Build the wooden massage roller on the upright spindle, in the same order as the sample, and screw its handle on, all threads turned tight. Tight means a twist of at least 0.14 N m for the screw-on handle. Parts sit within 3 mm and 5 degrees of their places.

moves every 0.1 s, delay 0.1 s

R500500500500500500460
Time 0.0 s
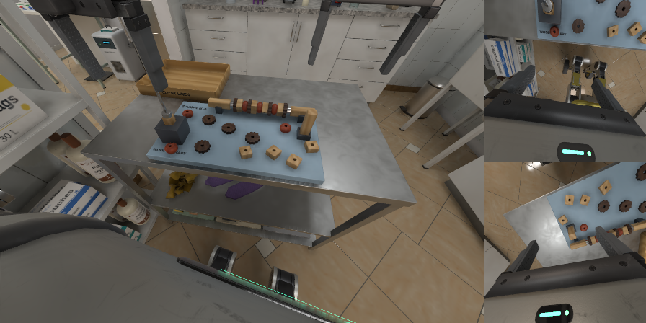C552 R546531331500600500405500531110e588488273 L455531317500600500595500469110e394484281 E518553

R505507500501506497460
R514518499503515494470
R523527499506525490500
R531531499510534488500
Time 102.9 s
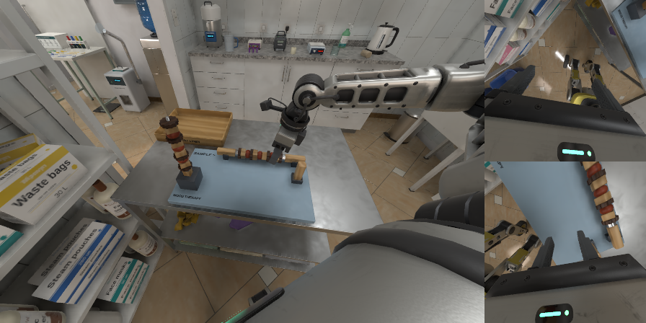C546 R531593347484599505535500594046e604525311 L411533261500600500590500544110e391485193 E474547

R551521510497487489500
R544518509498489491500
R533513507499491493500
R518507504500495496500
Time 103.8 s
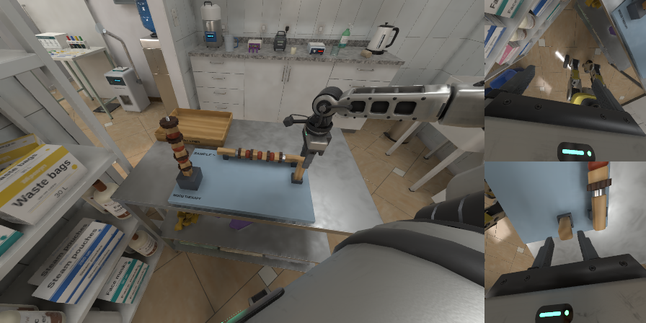C546 R554602352500600500515500599046e607528306 L411533261500600500590500544110e392485193 E474547

R499518501
R500530501
R500537500
R500532500500501500500
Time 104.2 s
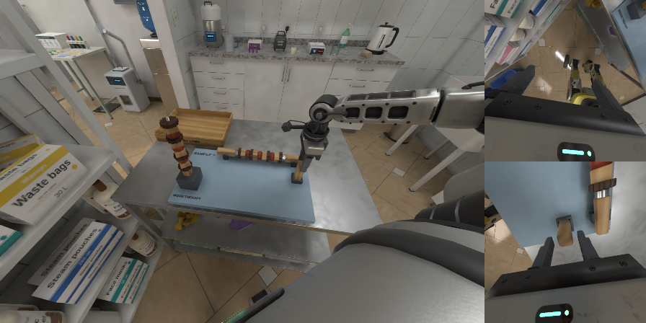C546 R554609352500600500515500599046e606529309 L411533261500600500590500544110e392485193 E474547

R500522500
R500512500500500500500
R500505500500500500470
R500501500
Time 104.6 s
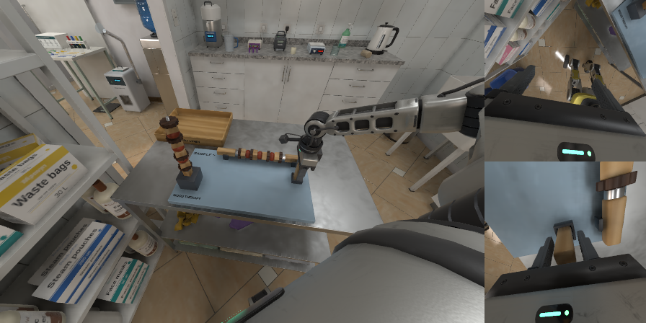C546 R554620352500600500516500599046e603530312 L411533261500600500590500544110e392485192 E474547

hold
hold
R500498500
R500487500
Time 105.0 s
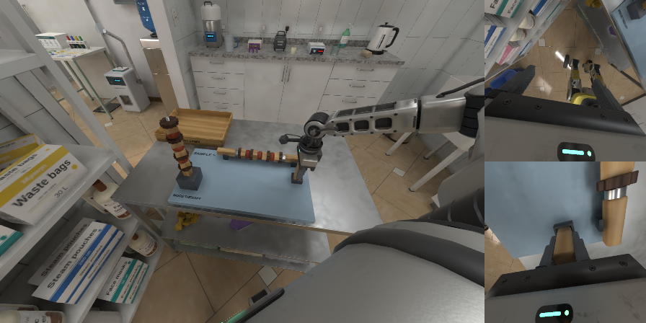C546 R554620352500600500516500599028e603531312 L411533261500600500590500544110e392485192 E474547

R498472500500499500500
R490460500500493500500
R478456500500485500500
R466459499500477500500
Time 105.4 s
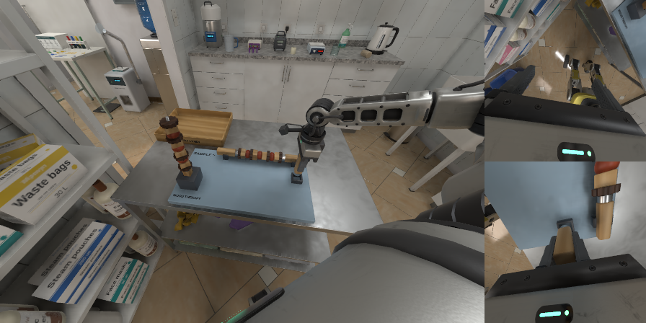C546 R551608352500600500509500600028e605529309 L411533262500600500590500544110e391485193 E474547

R457465498500471500500e479485520
R453468498499468500500
R453468499499467500500
R453468499500468500500
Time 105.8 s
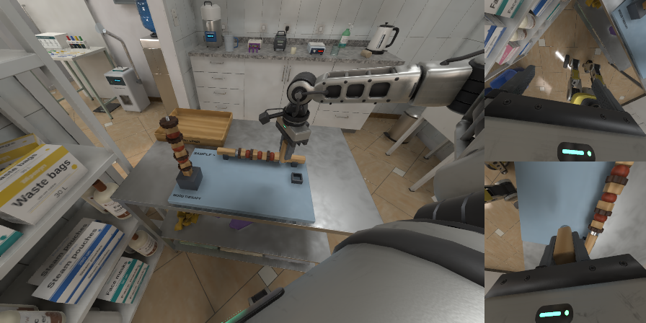C546 R533592351500600500467500594028e597523317 L411533261500600500590500544110e392485193 E474547

R453468499500468500500
R453468498500468500500
R453469498500468500500
R453468498500468501500e461482513
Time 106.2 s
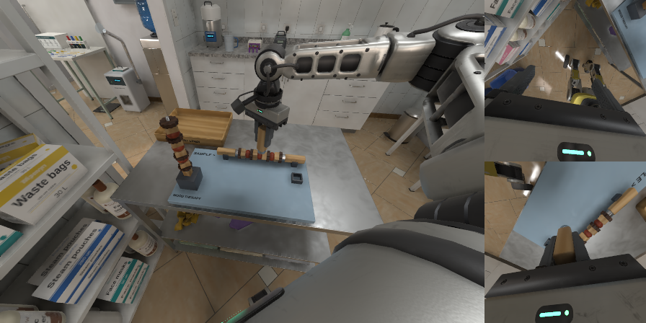C546 R511577350501600500423501564028e578516327 L411533262500600500590500544110e392485193 E474547

R453468498500467501500
R453468499500467500500
R453469499500468500500
R453469499500468500500
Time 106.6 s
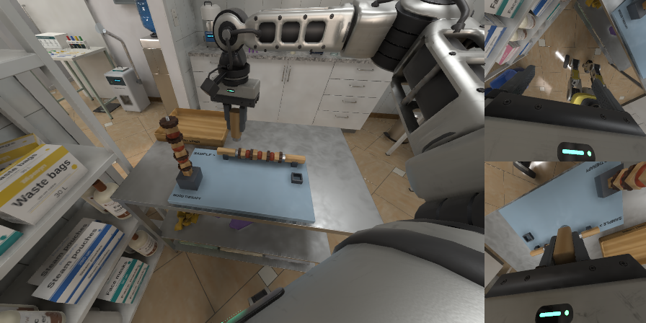C546 R491563350501600500402501521028e560509331 L411533261500600500590500544110e392485192 E474547

R453468498500467500500
R453468498500467501500
R453469499500468501500
R451474499500467500500
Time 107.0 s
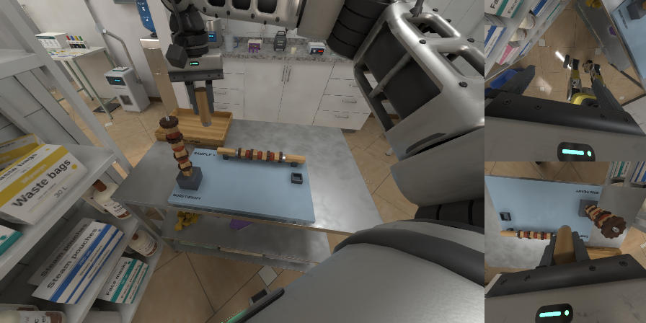C546 R471550349500600499404500473028e539505330 L411533262500600500590500544110e392485193 E474547

R449480498501467500500
R455490498501472500500
R465497499500479501500
R482501501500488501500
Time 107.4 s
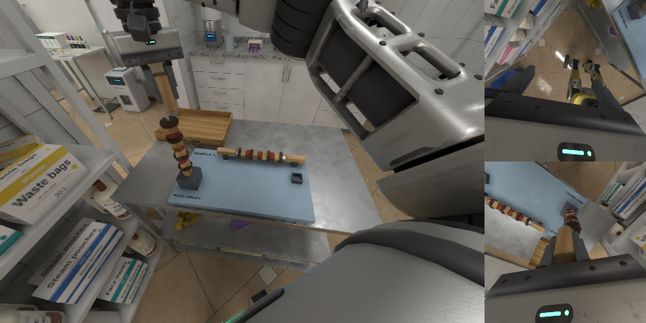C546 R453544348501600500420501440028e522504325 L411533262500600500590500544110e392485193 E474547

R494501501
hold
hold
R500502500
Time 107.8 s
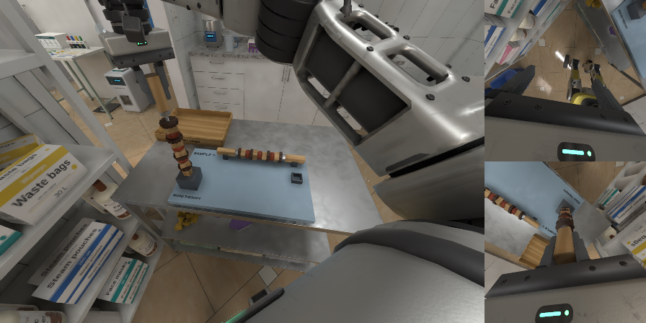C546 R450545348500600500425500434028e516505323 L411533261500600500590500544110e392485193 E474547

R500504500
R501506500
R501507500
R500507500
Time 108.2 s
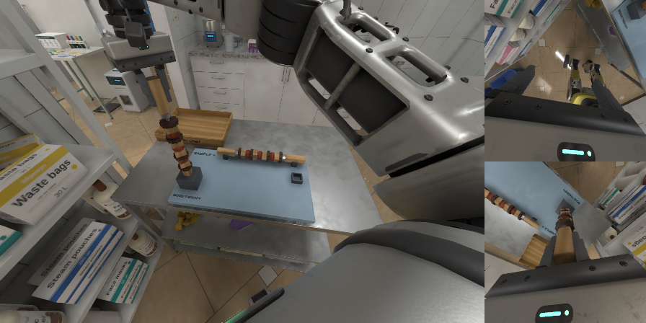C546 R450547348500600500425500434028e517506323 L411533261500600500590500544110e392485193 E474547

R500505500500501500500
R500503500500507500500
R500503500500515500500
R500503501500519500500
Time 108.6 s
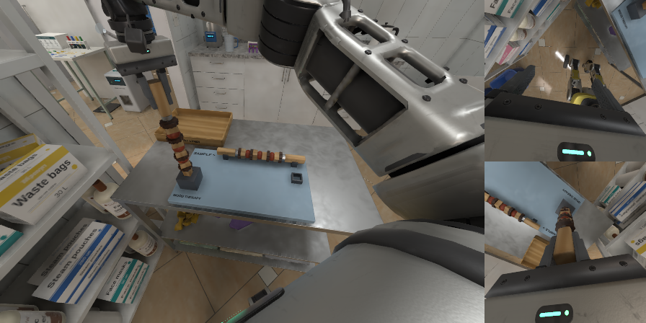C546 R450548348500600500420500440028e517506324 L411533262500600500590500544110e391485193 E474547

R500503501500519500500
R500503500500519500500
R499503500500522499500e499496497
R499503500500534499500
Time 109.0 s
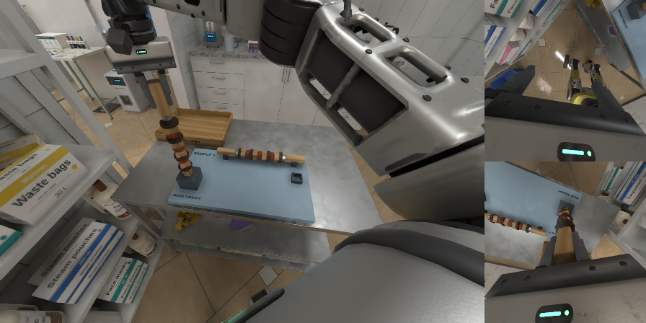C546 R450548348500600500405500468028e517505323 L411533262500600500590500544110e391485193 E474547

R500503500500548500500
R500503501500555500500
R500503501500557500500
R500503500500558500500
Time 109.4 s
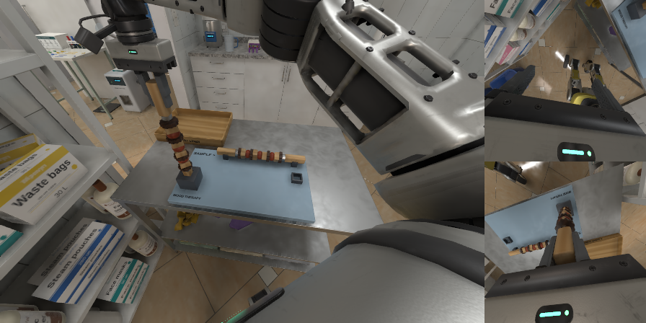C546 R450548348500600500409500541028e517504323 L411533262500600500590500544110e391485193 E474547

R500503500500558500500
R500503501500557500500
R500503500500557500500
R500503500500557500500
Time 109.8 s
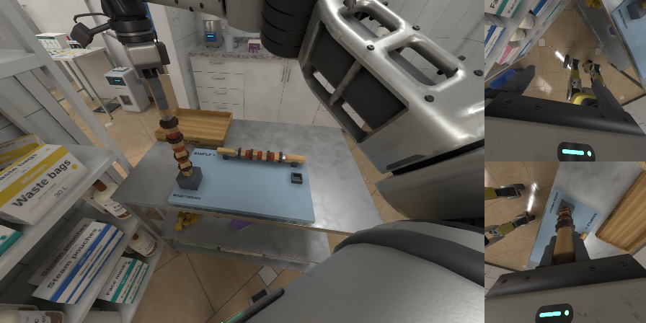C546 R450548348500600500459500591028e517503322 L411533262500600500590500544110e392485193 E474547

R500503501500557500500e499494497
R500503501500558500500
R500503500500558500500
R500503500500557500500
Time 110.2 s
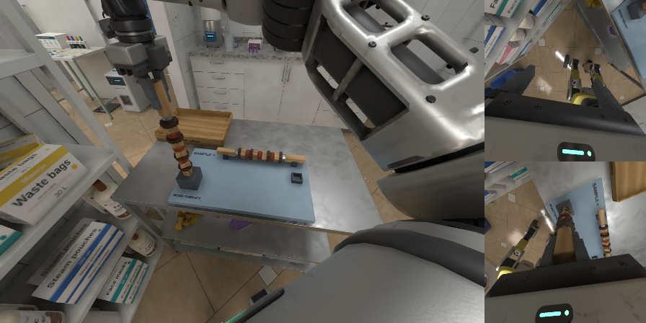C546 R450548348500600500540500592028e517500321 L411533262500600500590500544110e392485193 E474547

R499503500500557500500
R499503500500557499500
R499503500500557500500
R500503500500557500500
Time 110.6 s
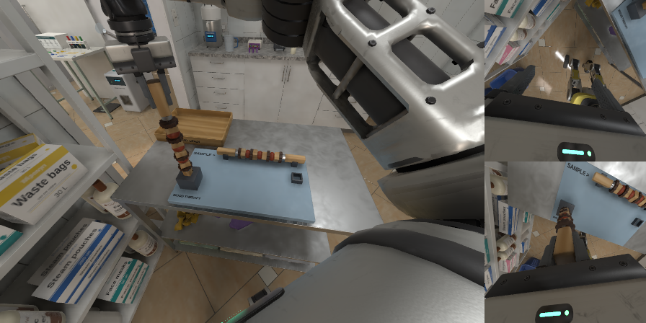C546 R450548348500600500597500523028e516498320 L411533262500600500590500544110e392485193 E474547

R500503500500558500500
R500503500500558500500e498493496
R500503500500557500500
R500503500500557500500
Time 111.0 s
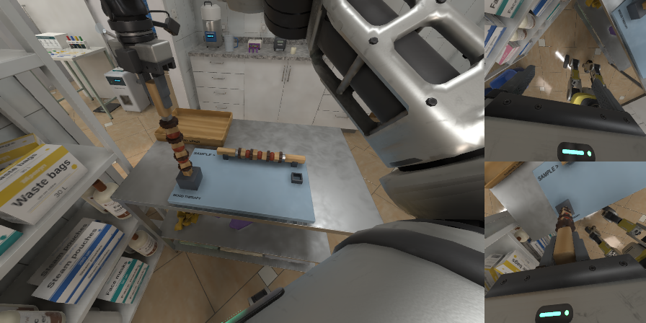C546 R450548348500600500583500444028e516496319 L411533262500600500590500544110e392485193 E474547

R499503500500556500500
R499503500500548500500
R499503500500537500500
R500503501500521500500
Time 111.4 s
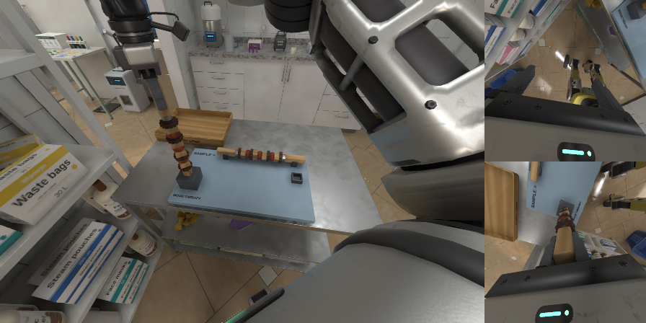C546 R450548348500600500533500406028e515494317 L411533262500600500590500544110e392485193 E474547

hold
hold
hold
R500500500
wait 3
R500500500500500500515
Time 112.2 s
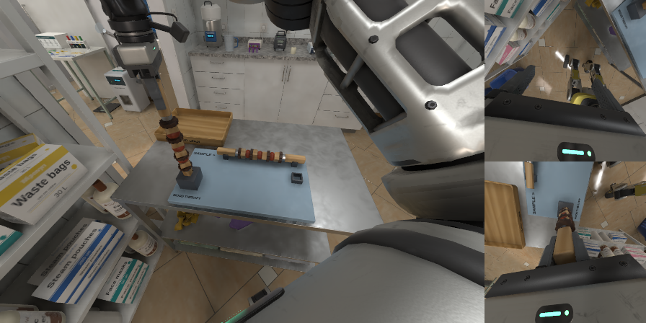C546 R450548348500600500522500402028e515494317 L411533261500600500590500544110e392485193 E474547

hold
hold
hold
R500501500500491500500
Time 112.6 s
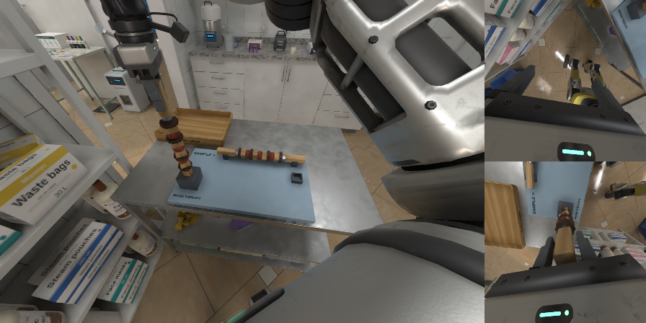C546 R450548348500600500522500402043e515494317 L411533261500600500590500544110e392485193 E474547

R500502500500469500500
R500502500500449500500
R500502500500440500500
R500501500500439500500
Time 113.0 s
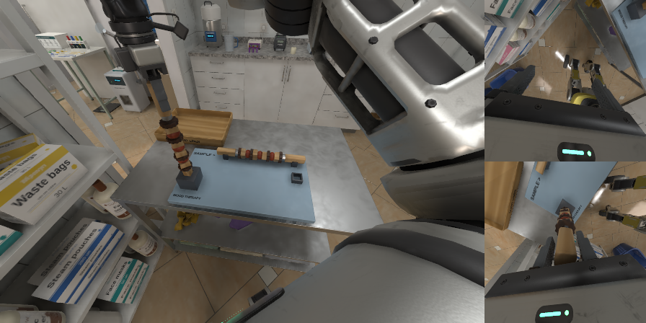C546 R450549348500600500567500426043e516495318 L411533261500600500590500544110e392485193 E474547

R500500500500439500500
R500500500500439500500
R500500501500439500500
R500500501500439500500
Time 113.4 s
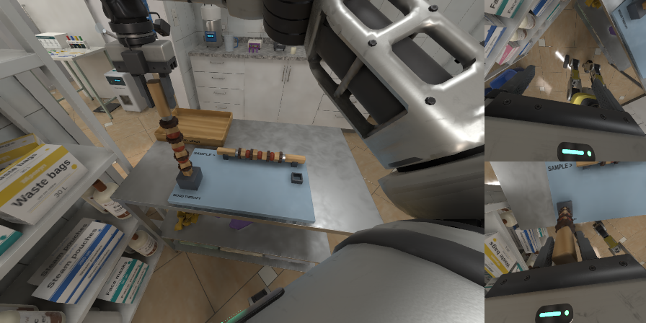C546 R450549348500600500600500506043e517498320 L411533261500600500590500544110e392485193 E474547

R500500500500439500500
R500500500500439500500e501502501
R500501499500439500500
R499500500500439500500
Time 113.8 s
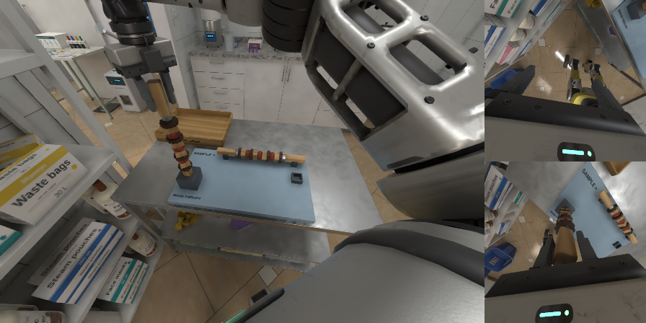C546 R450549348501600500558500582043e517501321 L411533261500600500590500544110e392485193 E474547

R500500500500439500500
R500500500500439500500
R500500500500439500500
R500500500499439500500
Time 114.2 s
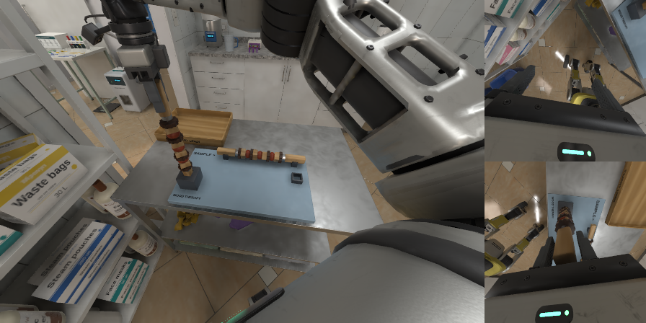C546 R450549348501600500473500596043e517502322 L411533261500600500590500544110e392485193 E474547

R500500500499439500500
R500500500500439500500
R500501500500439500500
R500500500500443500500
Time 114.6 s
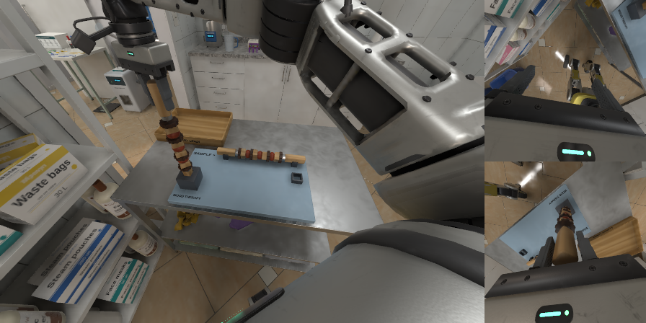C546 R450549348500600500404500528043e517505323 L411533261500600500590500544110e392485193 E474547

R500500500500453500500
R500500500500467500473
R500500500500484500500
R500500500
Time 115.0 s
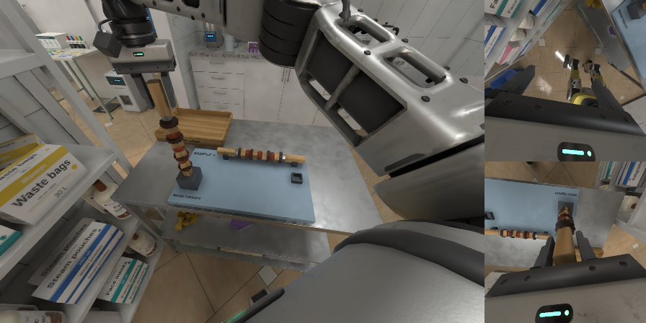C546 R450549348500600500402500479028e517506324 L411533261500600500590500544110e392485193 E474547

hold
R500500500500509500500e500496498
R500500500500532500500
R500500500500552500500
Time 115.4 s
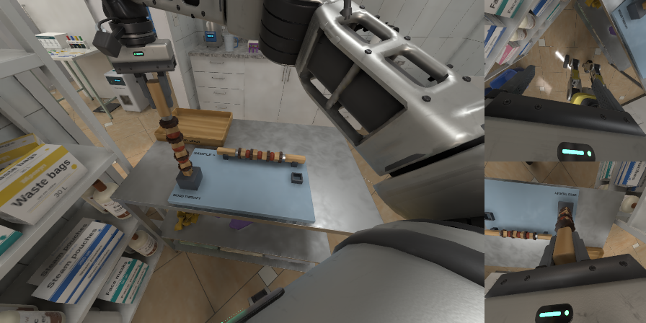C546 R450549348500600500400500499028e517505323 L411533261500600500590500544110e392485193 E474547

R500500500500560500500
R500500500500561500500
R500500500500561500500
R500500500500561500500
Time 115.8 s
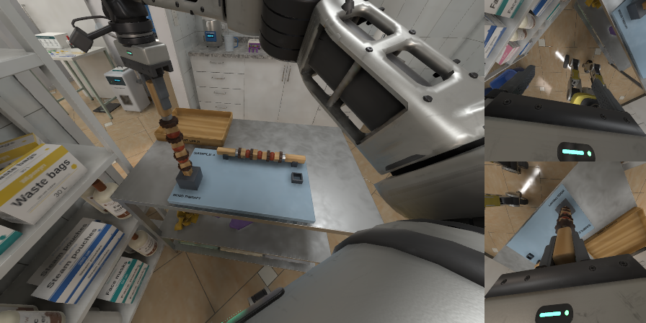C546 R450549348500600500435500576028e517504323 L411533261500600500590500544110e392485193 E474547

R500500500500561500500
R500500500500561500500e500493497
R500500500500561500500
R500500500500561500500
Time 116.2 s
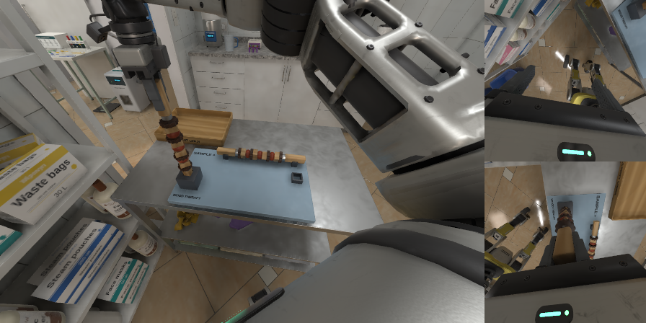C546 R450549348500600500508500600028e517502322 L411533262500600500590500544110e392485192 E474547

R500500500500561500500
R500500500500561500500
R500500500500562500500
R500500500500562500500
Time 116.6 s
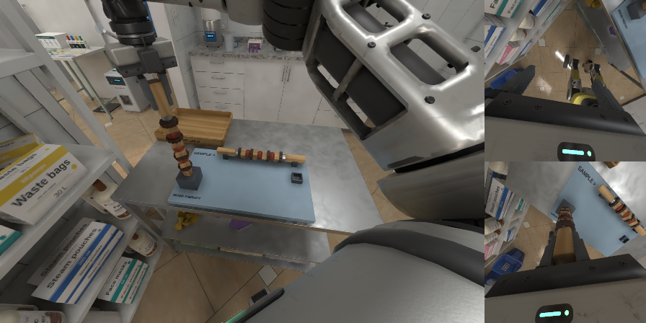C546 R450549348500600500582500557028e517500321 L411533261500600500590500544110e392485193 E474547

R500500500500561500500
R500500500500561499500
R500500500500561499500e497492494
R500500500500561500500
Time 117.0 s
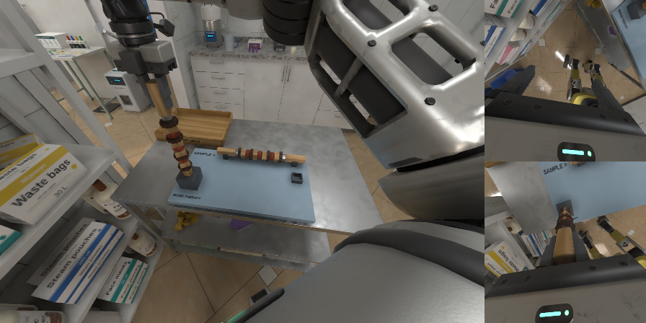C546 R450549348500600500596500471028e516498320 L411533261500600500590500544110e392485192 E474547

R500500500500561500500
R500500500500557500500
R500500500500547500500
R500500500500533500515
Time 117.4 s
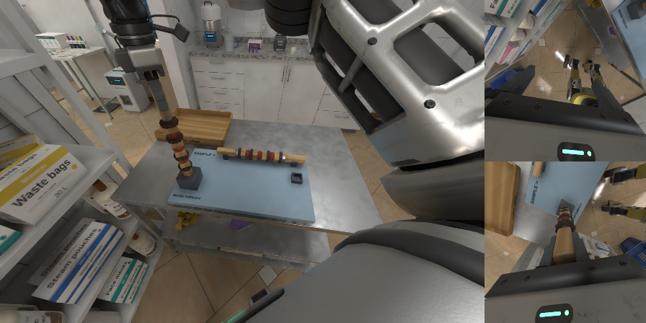C546 R450549348500600500542500409028e516495318 L411533261500600500590500544110e392485193 E474547

R500500500500516500500
hold
hold
R500500500500491499500
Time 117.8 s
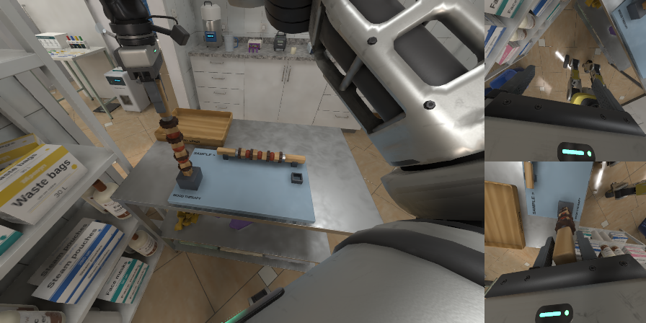C546 R450549348500600500521500402043e516495317 L411533261500600500590500544110e392485193 E474547

R500500500500468499500
R500500500500448500500
R501500500500440501500
R501500500500439500500
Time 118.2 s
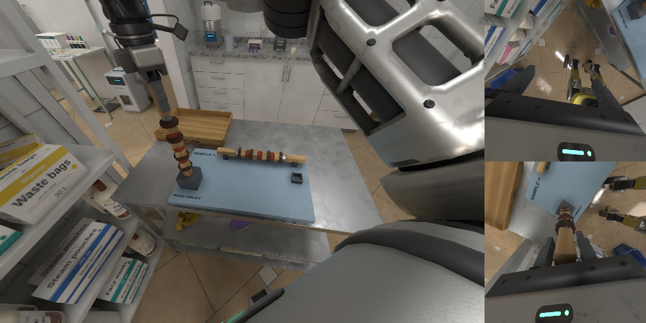C546 R450549348500600500567500426043e516496318 L411533261500600500590500544110e392485193 E474547

R500500500500439500500
R499500500500439500500
R500500500500439500500e500503502
R500501500500439500500
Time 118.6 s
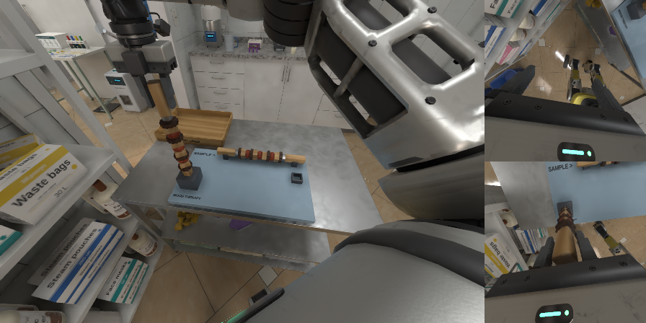C546 R450549348500600500600500506043e517499320 L411533261500600500590500544110e392485192 E474547

R500500500500439500500
R500500500500439500500
R500500500500439500500
R500500500500439500500
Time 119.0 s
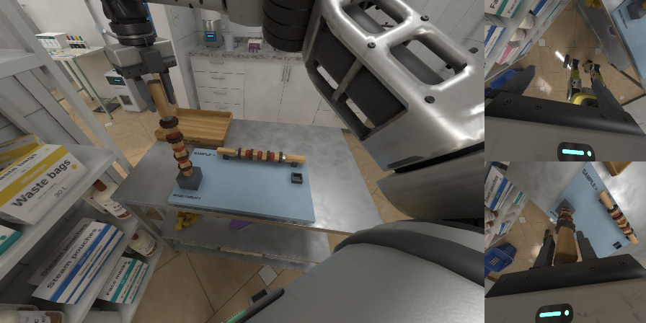C546 R450549348500600500548500588043e517501322 L411533261500600500590500544110e392485193 E474547

R500500500500439500500
R500500500500439500500
R500500500500439500500
R500500500500439500500
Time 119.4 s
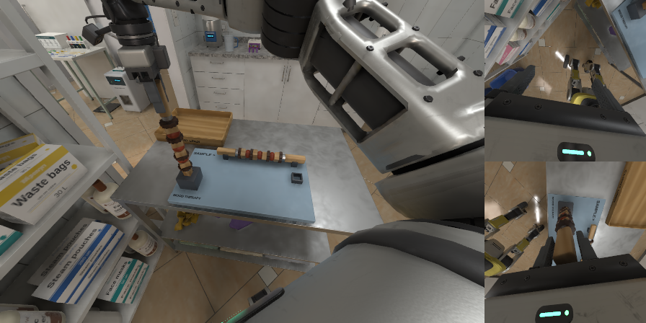C546 R450549348500600500473500596043e517503323 L411533261500600500590500544110e392485193 E474547

R500500500500439500500e500500500
R500501500500439500500
R500500500500439500500
R500500500500443500500
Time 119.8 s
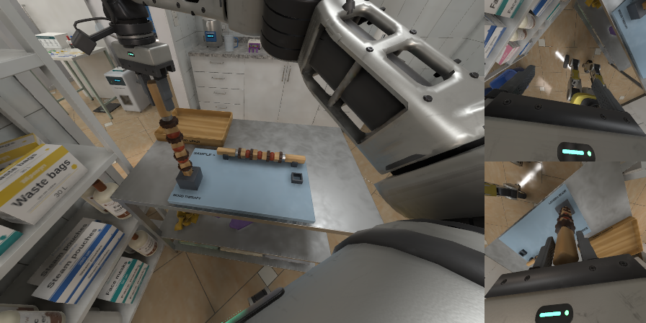C546 R450549348500600500408500539043e517504323 L411533261500600500590500544110e392485193 E474547

R500500500500453499500
R500500500500467499500
R499500500500484500500
R500500500
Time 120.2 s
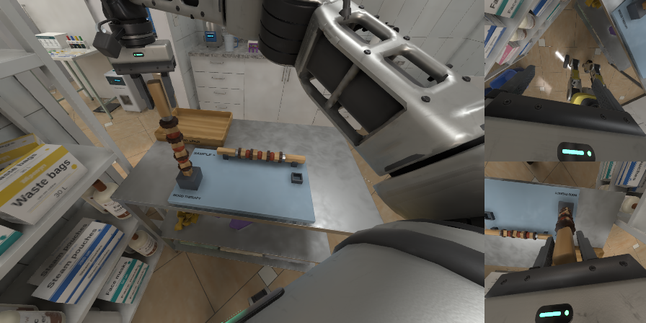C546 R450549348500600500402500479043e517506323 L411533262500600500590500544110e392485193 E474547

hold
R500500500500500500500
hold
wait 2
R500500500500500500473
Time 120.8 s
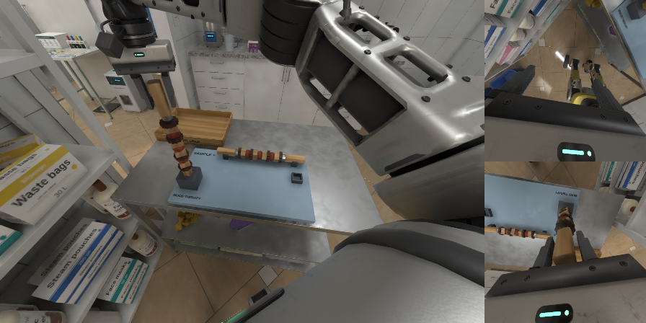C546 R450549348500600500402500479043e517506323 L411533261500600500590500544110e392485193 E474547

hold
hold
hold
R500500500500502500500
R500500500500520500500
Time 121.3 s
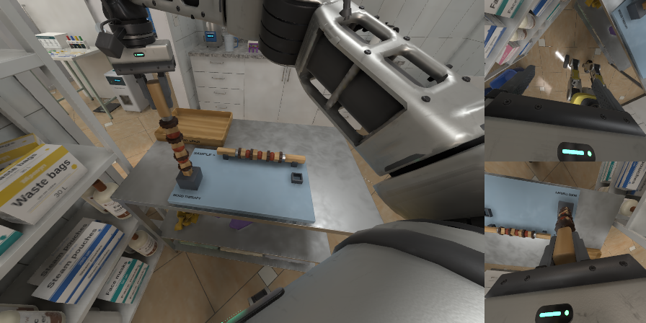C546 R450549348500600500402500479028e517506323 L411533261500600500590500544110e392485193 E474547

R500500500500544500500
R500500500500557500500
R500500500500560500500
R500500500500561500500
